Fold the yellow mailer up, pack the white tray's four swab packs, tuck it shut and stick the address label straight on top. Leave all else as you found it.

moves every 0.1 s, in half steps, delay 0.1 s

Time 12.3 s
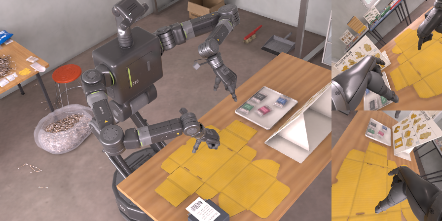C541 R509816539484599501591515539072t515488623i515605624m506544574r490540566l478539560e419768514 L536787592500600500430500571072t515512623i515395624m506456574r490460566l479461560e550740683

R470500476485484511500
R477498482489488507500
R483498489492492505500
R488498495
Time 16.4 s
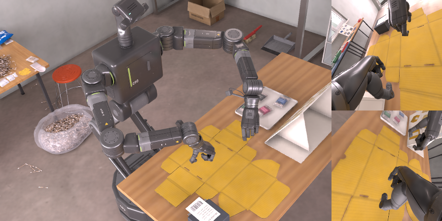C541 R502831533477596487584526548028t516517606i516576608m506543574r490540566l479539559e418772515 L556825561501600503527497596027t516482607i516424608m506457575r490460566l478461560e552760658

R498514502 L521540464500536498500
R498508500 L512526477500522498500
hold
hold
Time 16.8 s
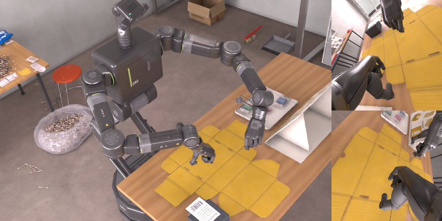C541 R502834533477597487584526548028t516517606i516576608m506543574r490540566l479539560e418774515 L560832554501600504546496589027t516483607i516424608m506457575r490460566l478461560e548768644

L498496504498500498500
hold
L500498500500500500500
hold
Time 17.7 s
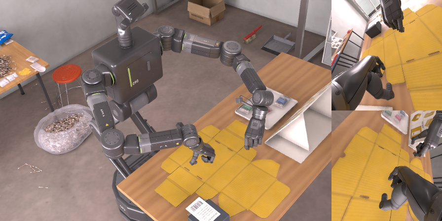C541 R502834533477597487584526548028t516517606i516576608m506543574r490540566l479539560e418774515 L560832555502600503546496589027t516483607i516424608m506457575r490460566l478461560e548768644

hold
hold
hold
Li505507504
hold
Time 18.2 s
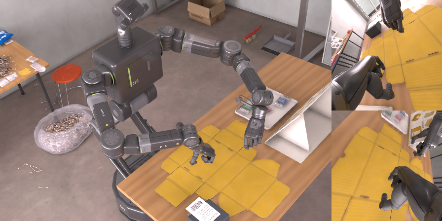C541 R502834533477597487584526548028t516517606i516576608m506543574r490540566l479539560e418774515 L560832555502600503546496589027t516483607i517424608m506457575r490460566l478461560e548768645

Li504513495
Li502514494
Li501513493
Li500511492
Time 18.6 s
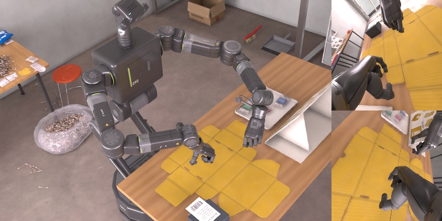C541 R502834533477597487584526548028t516517606i516576608m506543574r490540566l479539560e418774515 L560832555502600503546496589019t516483607i522440606m506457575r490460566l478461560e548768645

Li499511492
Li499510491
Li499508491
Li499508490
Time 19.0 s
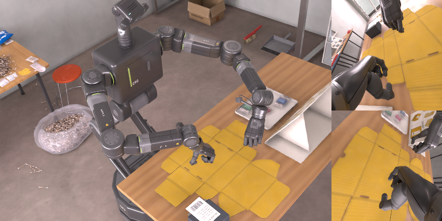C541 R502834533477597487584526548028t516517606i516576608m506543574r490540566l479539560e418774515 L560832555502600503546496589012t516483607i521454595m506457575r490460566l478461560e548768645

Li499507490
Li499506490
Ri504494503 Li499505489
Ri505493504 Li500504489
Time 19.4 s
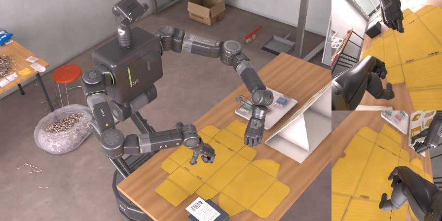C541 R502834533477597487584526548028t516517606i516576608m506543574r490540566l479539560e418774515 L560832555502600503546496589008t516483607i520462581m506457575r490460566l478461560e548768645

Ri505487495 Li500502491
Ri503487494 Li500499494
Ri501487493 Li500498496
Ri500489492 Li500497496
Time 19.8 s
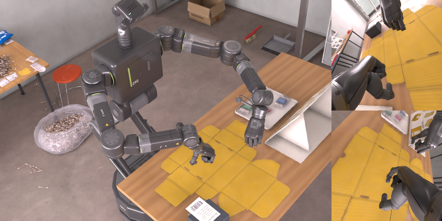C541 R502834533477597487584526548020t516517606i522561605m506543574r490540566l479539560e418774515 L560832555502600503546496589007t516483607i520464570m506457575r490460566l478461560e548768645

Ri499490492 Li500497496
Ri499491491 Li501497497
Ri499492491 Li501497497
Ri499492490
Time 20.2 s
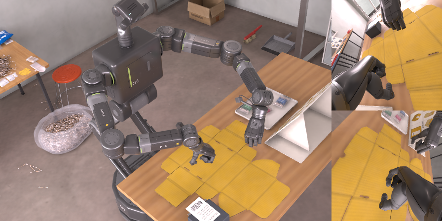C541 R502834533477597487584526548014t516517606i521548594m506543574r490540566l479539560e418774515 L560832555502600503546496589009t516483607i521460566m506457575r490460566l478461560e548768645

Ri499494490
Ri499495490 Li500499499
Ri499496490
R498504502i500496490
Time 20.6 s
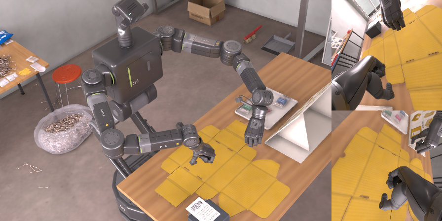C541 R502834533477597487584526548010t516517606i520540581m506543574r490540566l479539560e418774515 L560832555502600503546496589010t516483607i521458564m506457575r490460566l478461560e548768645

R498534504i500497490
R499562508i500500492
R499562508i500502494
R500542504i500503496 L498504504
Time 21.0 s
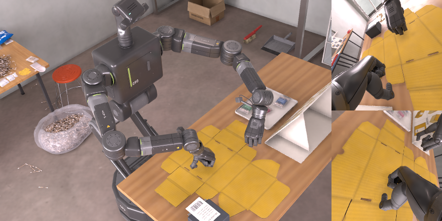C541 R502842534477596487584526548008t516517606i520537569m506543574r490540566l479539560e418778516 L560832555502600503546496589010t516483607i521458563m506457575r490460566l478461560e548768645

R498530502i500503496 L499530516496500502500
R498524502i501503497 L500554530494500504500e502530526
R496522502 L500542524
Ri500501499
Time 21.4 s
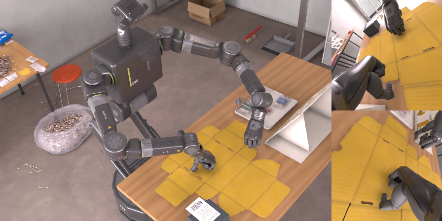C541 R503846535478597487584526548011t516517606i521541564m506543574r490540566l479539560e419781518 L559839559500600501546499589010t516483607i521458563m506457575r490460566l478461560e548771648

L500500498
R494522500 L498500498500500500500
hold
L500502498
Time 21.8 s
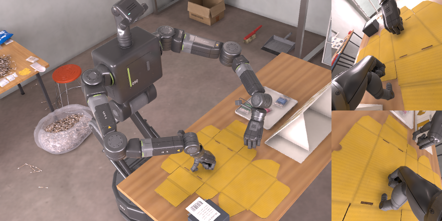C541 R503846535478597486584526548011t516517607i520542563m506543574r490540566l479539560e419781518 L559840559500600500546500589010t516483607i521458563m506457575r490460566l478461560e548772649

L496520494
L491538489
L487532487
L487510485
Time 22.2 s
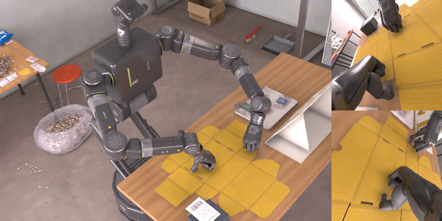C541 R503846535478597486584526548011t516517607i520542563m506543574r490540566l479539560e419781518 L558845558500600500546500589010t516483607i521458563m506457575r490460566l478461560e547775647

L485500485
L487496487498500502500
L491490489485500507500
L492484493473500514500
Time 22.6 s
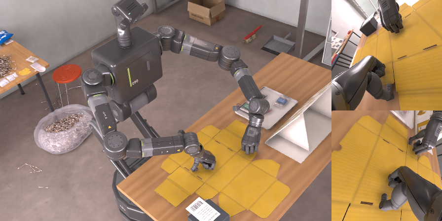C541 R503846535478596486584526548011t516516607i520542563m506543574r490540566l479539560e419781518 L556845556500600499546501589013t515485608i521458563m506457575r490460566l478461560e546776646

L494480496467500517500
L494478496464500519500
L494478496464500519500
L494480498467500517500e492534525
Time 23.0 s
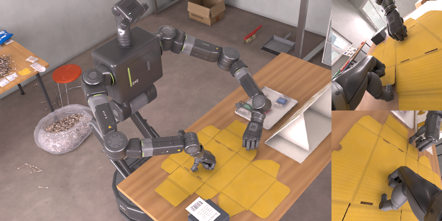C541 R503846535478596486584526548011t516516607i520542563m506543574r490540566l479539560e419781518 L556841555488596475544528586013t515486608i521458563m506457575r490460566l478461560e546782653

L494482498467500517500e488534521
L492482495467500517500e485536515
L489476491479500512500
L483470485
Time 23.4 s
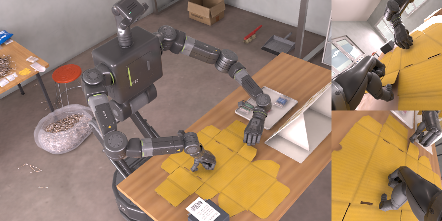C541 R503846534478596486584526548011t516516607i520542563m506543574r490540566l479539560e419781518 L556837555477586454539551577013t515485607i521458563m506457575r490460566l478461560e544789659

L479470480
L479478480
L476480476
L474482476
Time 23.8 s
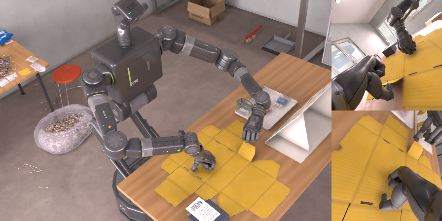C541 R503846534478596486584526548011t516516607i520542563m506543574r490540566l479539560e419781518 L554831553477585453539552576011t515483607i521458563m506457575r490460566l478461560e544788659

L479490482
hold
hold
hold
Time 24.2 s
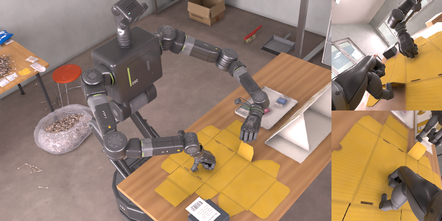C541 R503846534478597486584526548011t516516607i520542563m506543574r490540566l479539560e419781518 L551828550476585453539552576010t515482606i521458563m506457575r490460566l478461560e545787659

L483500481498502500500
L472494468
L467500461504502498500
L469512465510500495500e504484472
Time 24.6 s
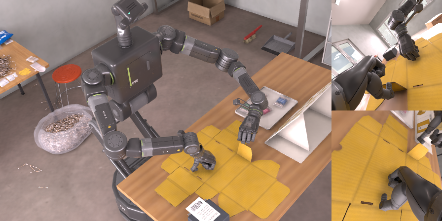C541 R503846534478597486584526548011t516516607i520542563m506543574r490540566l479539560e419781518 L548826547476585453540552575009t517481606i521458563m506457575r490460566l478461560e545787657

L472524470517500491500
L478526474523500490500
L480522476525500488500
L482524478525500486500
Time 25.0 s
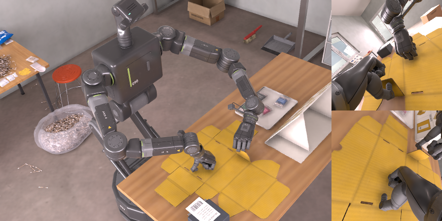C541 R503846534478597486584526548011t517516607i520542563m506543574r490540566l479539560e419781518 L543831541482592466543539582010t516483607i521458563m506457575r490460566l478461560e545782650

L481528480523500486500
L481528480519500487500
L485530483513500493500
L489530487508500497500
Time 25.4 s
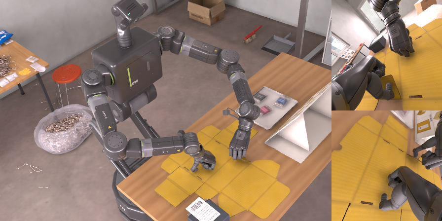C541 R503846534478597486584526548011t517517607i520542563m506543574r490540566l479539560e419781518 L539837538490598481546521586010t516483607i521458563m506457575r490460566l478461560e544777641

L491530489506498496500
L491528491
L494518496
L498502500
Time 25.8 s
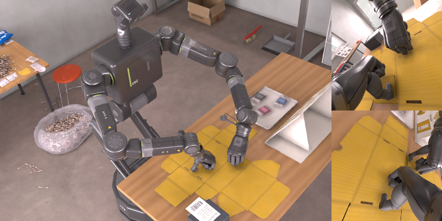C541 R503846534478597486584526548011t517517607i520542563m506543574r490540566l479539560e419781518 L537842536492598484545517587010t516483606i521458563m506457575r490460566l478461560e542779636

L504486504
L513466511e515474515
L525454520496500502500
L532454529
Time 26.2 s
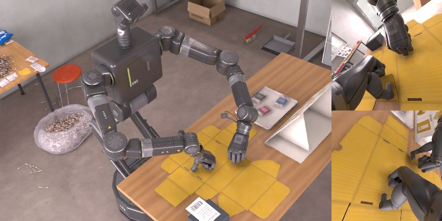C541 R503846534478597486584526548011t517517607i520542563m506543574r490540566l479539560e419781518 L539838538492598484545518587010t516483607i521458563m506457575r490460566l478461560e543777638

L537466537506500498500
L543472541517500493500
L547470546515500493500
L544462550
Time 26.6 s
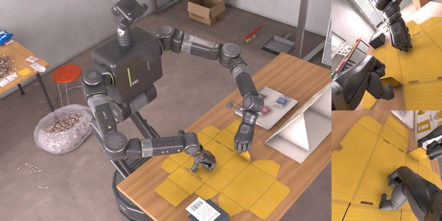C541 R503846534478597486584526548011t517517607i520542563m506543574r490540566l479539560e419781518 L547831546495599489546512588010t516483607i521458563m506457575r490460566l478461560e547771644

L525476566508502497500e518472556
L498500582512502495500e519470566
Re498504500 L477516586513500493500
L465522584510500495500
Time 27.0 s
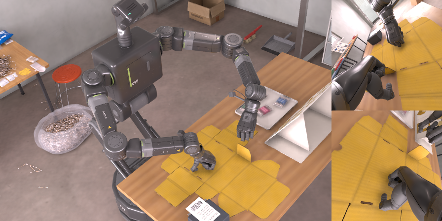C541 R503846534478597486584526548011t517516607i520542563m506543574r490540566l479539560e419781518 L551828562499600496547504588010t516483607i521458563m506457575r490460566l478461560e551765655

L454526575506500498500
L444534568504500500500
L441536564
L441536562
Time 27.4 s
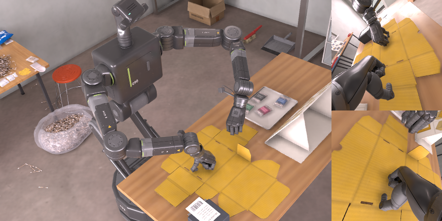C541 R503846534478597486584526548011t516516607i520542563m506543574r490540566l479539560e419780517 L540834578501600500546500589010t516483607i521458563m506457575r490460566l478461560e552764670

L441538560e494502548
L444536552e495500538
L457534531e497506518
L473534508e498514496
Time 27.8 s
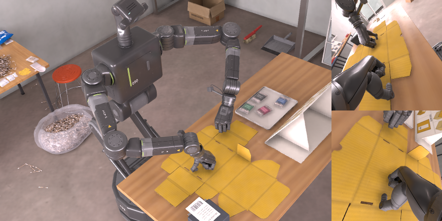C541 R503846534478597486584526548011t516516607i520542563m506543574r490540566l479539560e419780518 L528842590501600500546500589010t516483607i521458563m506457575r490460566l478461560e551764680

L485520491e501510486
L485508485e501506482
L485500483e501504482
L489498487498500502500e501502490
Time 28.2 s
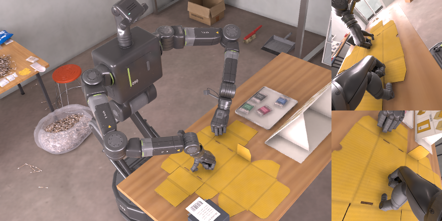C541 R503846534478597486584526548011t516516607i520542563m506543574r490540566l479539560e419780517 L525846588500600500546500589011t516483607i521458563m506457575r490460566l478461560e551766678

L491492491485500509500
L492484493473500514500
L496480496467500517500
L498480496464500519500
